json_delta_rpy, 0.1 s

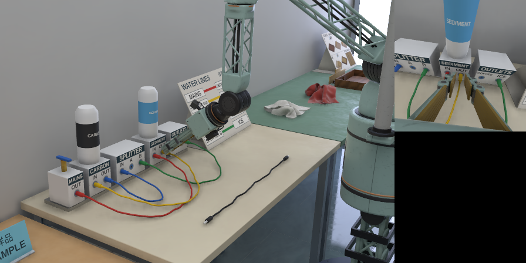R 670 445 80, 77 1 -64, 1 -100 0, 29. Camera -370 1886 748, 51 -80 -32, -84 -55 2

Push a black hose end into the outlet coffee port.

{"arm": {"position": {"x": -14.6, "y": -4.0, "z": 9.0}, "rotation": {"roll": 0.1, "pitch": -0.1, "yaw": -2.7}}}
